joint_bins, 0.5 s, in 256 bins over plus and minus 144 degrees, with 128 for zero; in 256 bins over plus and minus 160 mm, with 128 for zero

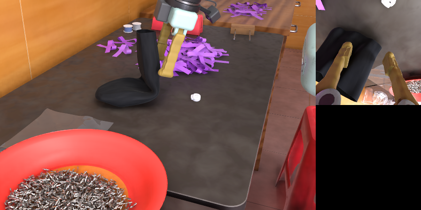R joints -14 35 103 0 26 -19, 417 89 752, 27 6 -96, -54 84 -9, 62. Torso joints 577. Camera 182 767 1026, 30 -83 -47, -94 -35 2

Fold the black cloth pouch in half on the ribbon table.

128 134 114 128 140 143 159 128
